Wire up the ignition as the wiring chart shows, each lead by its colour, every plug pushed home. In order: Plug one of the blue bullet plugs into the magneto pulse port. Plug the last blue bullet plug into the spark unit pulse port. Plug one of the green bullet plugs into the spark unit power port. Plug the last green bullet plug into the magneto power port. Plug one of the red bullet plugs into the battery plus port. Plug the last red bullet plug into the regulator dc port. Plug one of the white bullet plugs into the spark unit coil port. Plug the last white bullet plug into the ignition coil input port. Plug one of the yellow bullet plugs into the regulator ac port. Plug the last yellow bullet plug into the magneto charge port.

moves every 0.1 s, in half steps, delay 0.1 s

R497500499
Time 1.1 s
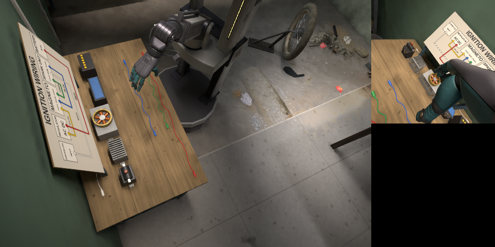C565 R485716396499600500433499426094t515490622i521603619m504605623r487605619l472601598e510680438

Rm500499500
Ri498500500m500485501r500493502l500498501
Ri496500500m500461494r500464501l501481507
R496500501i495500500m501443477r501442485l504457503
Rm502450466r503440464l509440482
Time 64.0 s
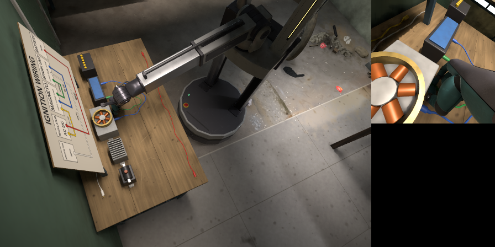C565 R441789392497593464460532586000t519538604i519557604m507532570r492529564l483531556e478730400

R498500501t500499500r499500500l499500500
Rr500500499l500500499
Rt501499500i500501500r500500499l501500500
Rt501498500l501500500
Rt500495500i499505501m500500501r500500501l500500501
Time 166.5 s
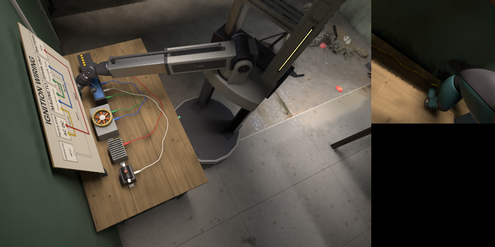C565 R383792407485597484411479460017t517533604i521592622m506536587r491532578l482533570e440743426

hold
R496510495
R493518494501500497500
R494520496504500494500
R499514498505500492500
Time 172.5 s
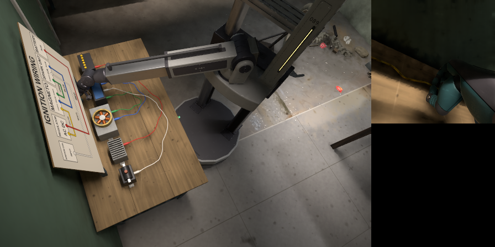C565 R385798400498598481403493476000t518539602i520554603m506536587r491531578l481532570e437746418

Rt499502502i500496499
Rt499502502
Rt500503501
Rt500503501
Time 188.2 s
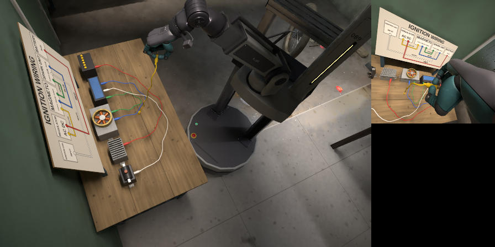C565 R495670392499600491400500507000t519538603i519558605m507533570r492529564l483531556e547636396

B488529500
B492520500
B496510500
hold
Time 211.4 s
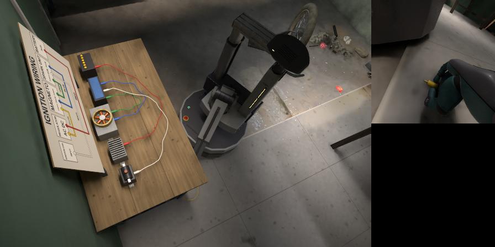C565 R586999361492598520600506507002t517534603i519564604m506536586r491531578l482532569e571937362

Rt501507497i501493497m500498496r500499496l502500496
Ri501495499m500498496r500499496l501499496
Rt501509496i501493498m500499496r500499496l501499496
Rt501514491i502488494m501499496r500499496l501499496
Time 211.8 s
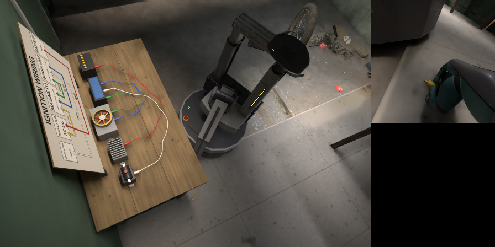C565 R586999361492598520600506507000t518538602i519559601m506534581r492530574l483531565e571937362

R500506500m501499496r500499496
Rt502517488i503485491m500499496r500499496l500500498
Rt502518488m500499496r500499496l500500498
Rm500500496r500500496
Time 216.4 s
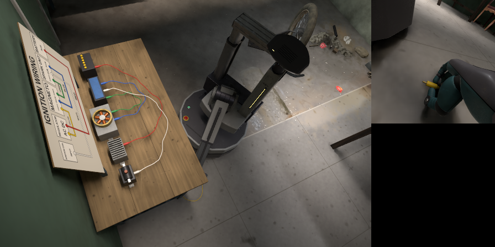C565 R600999351495598521600507493000t518533604i519563604m506534580r492529572l483531563e582937356

Rm500501503r500501503l500500505
R500504500500496500500r500501503
R501508502500484500500m500501503r500501503
R503510503500472500500m500501503l500501502
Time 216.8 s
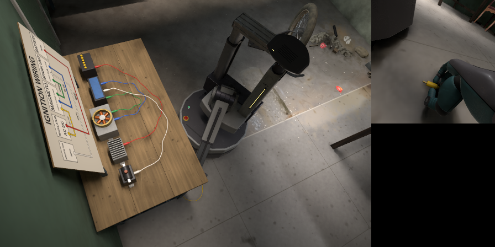C565 R600999351494598520600507495002t517533604i519563604m506535584r492531576l482531568e582937356

R503510501503478501500
R503512501l500501502
R501510502500498500500i499502502m500501501
hold
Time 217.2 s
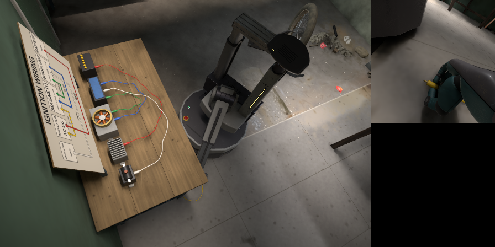C565 R601999352492598520599507507001t517532604i519561603m506536586r492531578l482532570e584938353

hold
R500508500i499503503
R500506500
Ri499504503
Ri499505503
Ri498505504
hold
Rt500502500i499501502
Rt500505500i500497500
R500506500i500496500
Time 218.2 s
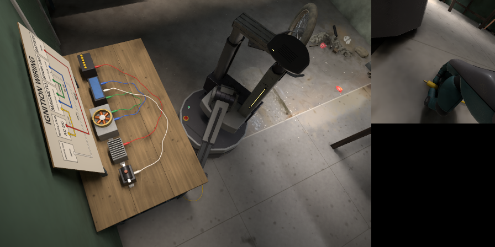C565 R601999352492598520599507508001t517533604i518561604m507536587r492531578l482532570e584938353

Rt500504500
Rt500502498i500498499m500500499
R498506501t501509494i502492495m500499496r500499496l501500498
Rt502515490i503486490m500498496l502499496
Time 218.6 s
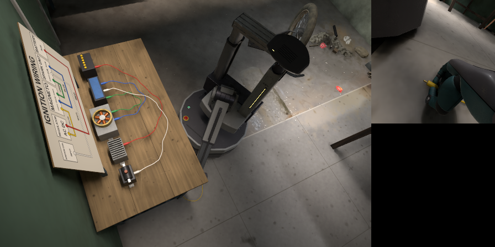C565 R601999352492598520599507508000t517536604i519559604m507536586r492531578l482532570e584938353

Rt502516490i503485490m500498496r500499496
Rt503517490i503484490m500498496r500499496l502499496
Rm500498496r500499496l501499496
R500506500t503517489m500499496r500499496l501499496
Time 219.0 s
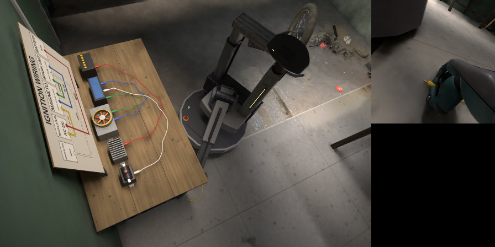C565 R601999352492598520599507507000t517538603i520557602m507534582r492530574l483531566e584938353

Rm500499496r500499496l501500496
Rm500499496r500499496l501500497
Rm500499496r500499496l501500497
Rm500499496r500499496l500500498
hold
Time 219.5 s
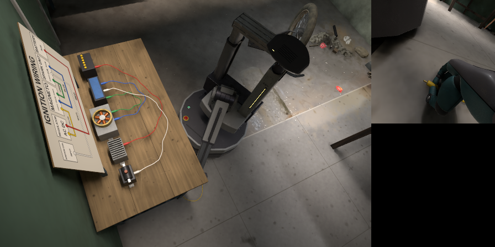C565 R601999352492598520599507508000t518538604i519557603m507532576r492529568l484530560e584938353

Rt502517488m500500497r500500497l500501499
R500502500
R500494500
R503484501500502500500m500500498r499501497
R519466504500514500500
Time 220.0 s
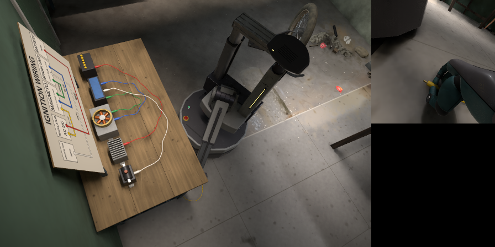C565 R601999352492598520599507508000t517538604i519557603m507532572r492528565l483531557e584937353

R536452505498526501500
R545444506496534500500
R543446507496532500500
R527468505497520499500
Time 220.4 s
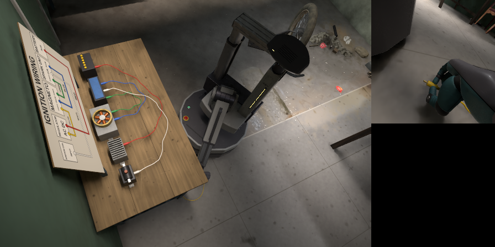C565 R606994352493598519600508495000t517538604i519557603m507532570r492529564l483531557e588927359

R511490500
R502504499500502500500
R500504500
hold
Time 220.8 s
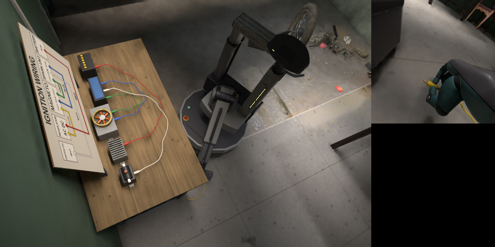C565 R611987353496598518598507483000t517538604i519557603m507532570r492529564l483531557e590923363

hold
R499500498
R500494500e498480507
R500486500e498472507
R500480500e498466507
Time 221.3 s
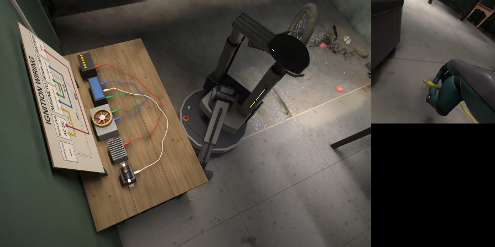C565 R611987353496598518598507483000t517538604i519557603m507532570r492529564l483531557e590922363

R500476500e498462507
R500468500e498454507
R500460500e498446507
R499456498e498442507
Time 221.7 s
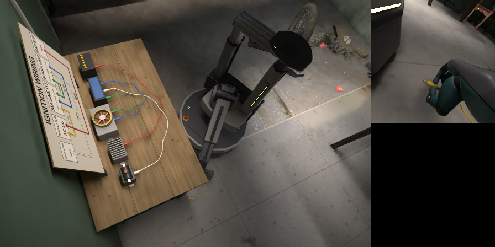C565 R611982353496598518598507483000t517538604i519557603m507532570r492529564l483531557e590916363

R499450498t503518487i503486491l501500500e498438507
R500454500e499440509
R500456500e500442511
R500458500e499444509
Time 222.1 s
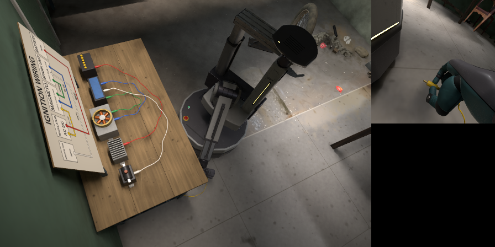C565 R611970353496598518598507483000t517538604i519557603m507532570r492529564l483531556e590905363

R500456500t503515489i503487492e499442509
R502458499t503512491i502490494e499444509
R502458499t502510493i502493496e499444509
R500458500t501508495i501494497e499444509
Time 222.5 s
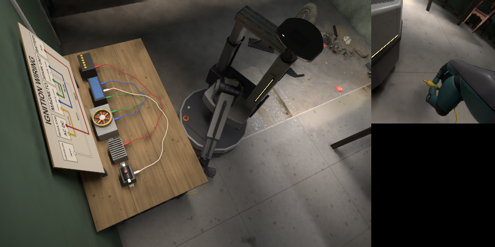C565 R611960353496598518598507483000t518538604i519557603m507532570r492529564l483531556e590896363

R500460500e497446510
R499466498e497452510
R499464498e497450510
R500462500e500448511
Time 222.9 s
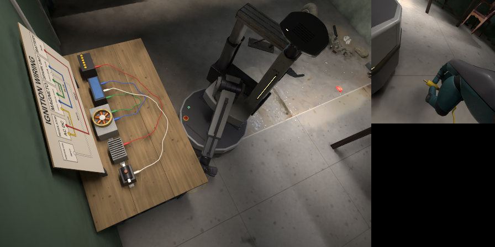C565 R611952353496598518598507483000t518538604i519558604m507532570r492529564l483531556e590887362

R500458500e498444511
R500456500e498442511
R500454500e498440511
R500454500e498440511
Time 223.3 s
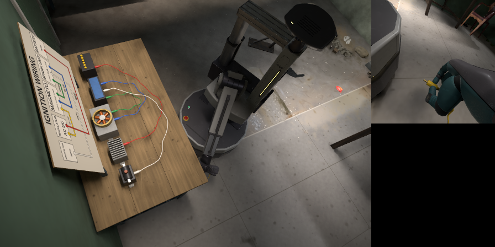C565 R611942353496598518598507483000t518538603i519558604m507532570r492529564l483531556e590878362

R501458497e497444510
R501464497e497450510
R500470500e498454511
R500466500e499450513
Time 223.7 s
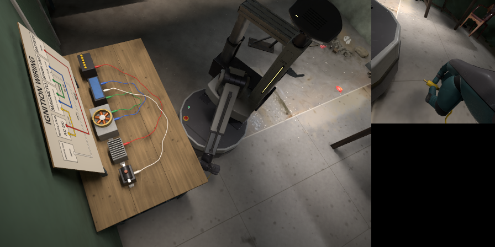C565 R611934353496598518598507483000t518538603i519558604m507532570r492529564l483531556e590868362

R500460500e498444511
R499456498e498442511
R499456498e498442511
R499456498e498442511
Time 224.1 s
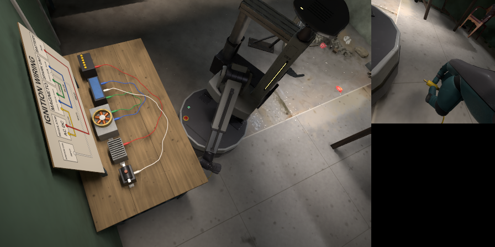C565 R611925353496598518598507483000t518538603i519558604m507532570r492529564l483531556e590860362

R500458500e499444513
R500462500i502492495e496446512
R502466499e499450513
R502462499e499446513
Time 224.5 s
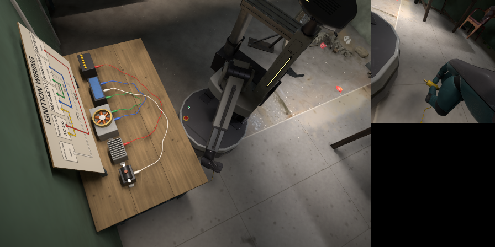C565 R611915353496598518598507483000t518537603i519558604m507532570r492529564l483531556e590850362

R499458498e499442513
R499454498e497440514
R499454498e497440514
R500456500e497440514
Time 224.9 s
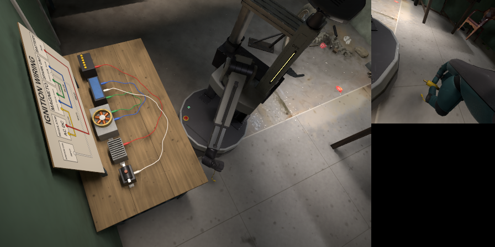C565 R611907353496598518598507483000t518537603i520558604m507532570r492529564l483531556e590841362

R500456500e498442516
R501458497e497442514
R501460497e497446514
R499466498e497450514
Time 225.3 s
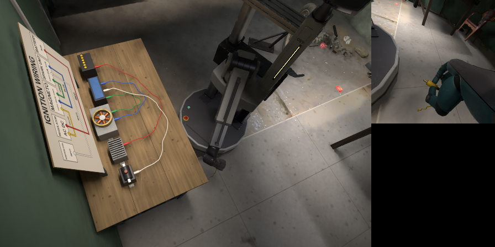C565 R611896353496598518598507483000t518537603i520558604m507532570r492529564l483531556e590831362

R500470500e498454516
R500478500e498462516
R499486498
R499492498
